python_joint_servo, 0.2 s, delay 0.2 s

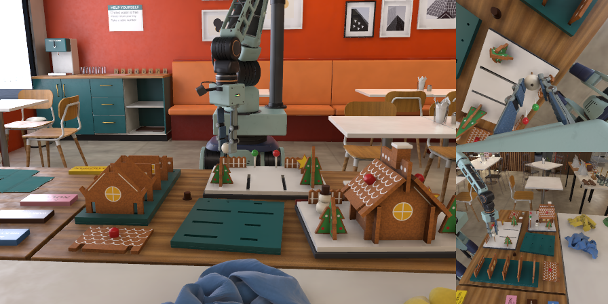R joints -39 20 -50 129 24 41 18, 382 -36 111, -1 0 -100, -72 -69 0, 34. Torso joints 352. Base. Camera 1571 31 382, -97 -5 -24, -5 100 -1
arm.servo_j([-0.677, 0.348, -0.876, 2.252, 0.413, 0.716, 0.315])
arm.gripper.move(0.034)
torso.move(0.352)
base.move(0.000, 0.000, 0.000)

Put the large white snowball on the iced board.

arm.servo_j([-0.608, 0.414, -0.803, 2.267, 0.496, 0.655, 0.245])
arm.gripper.move(0.000)
